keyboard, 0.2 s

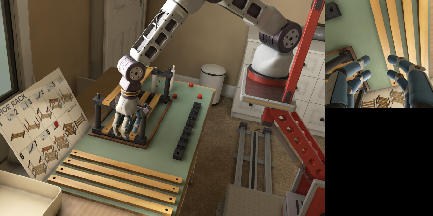R -54 697 1046, 0 100 0, -48 0 -87, 36, tips 18 -26 147, 18 26 147, -18 26 146, -18 -26 146. Base. Camera 855, 5 49 87, 99 -11 0

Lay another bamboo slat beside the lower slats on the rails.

> d2 f37 s21 q8
